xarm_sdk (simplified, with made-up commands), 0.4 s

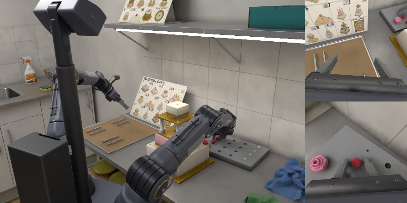R 792 -225 50, 56 32 -77, 50 -87 0, 42. L 671 310 205, 49 -42 -77, -65 -76 0, 100. Base. Camera -573 -590 749, 82 47 -33, 48 -87 -3
right.set_servo_cartesian([792.3, -224.7, 49.8, 180.0, -39.9, 30.1])
right.set_gripper_position(325)
left.set_servo_cartesian([671.0, 310.3, 204.8, -179.9, -40.1, -40.9])
left.set_gripper_position(775)
base.move(0.0, 0.0, 0.0)

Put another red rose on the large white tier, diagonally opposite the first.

right.set_servo_cartesian([792.6, -224.5, 46.1, 180.0, -40.3, 30.1])
right.set_gripper_position(147)
left.set_servo_cartesian([670.7, 310.3, 205.0, -179.9, -40.1, -40.9])
base.move(0.0, 0.2, 0.0)
